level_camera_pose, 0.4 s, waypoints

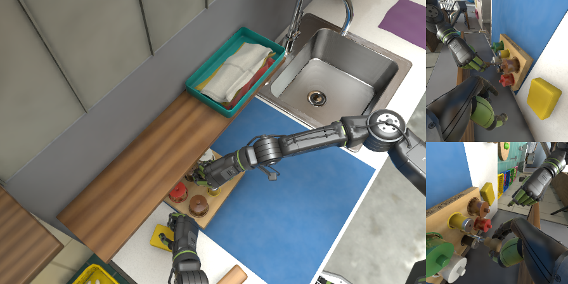R -30 894 396, -62 59 52, -58 11 -81, 22, tips 15 28 124, 23 65 125, 6 65 125, -10 43 56, -22 41 51. L -118 903 227, -68 61 40, -51 0 -86, 29, tips 15 -16 124, 15 -78 126, 6 -44 74, -10 -40 66, -22 -39 60. Base. Camera 1038, 0 88 48, 100 0 0
R493724349438559552442511419022t500500500i500500500m500500500r500500500l500500500 L470726307432561540449500414029t500500500i500500500m500500500r500500500l500500500 B500500500

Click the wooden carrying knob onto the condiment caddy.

R493724349439558553442513419007t505540481i497478491m499480491 L471726307431561539450499413029
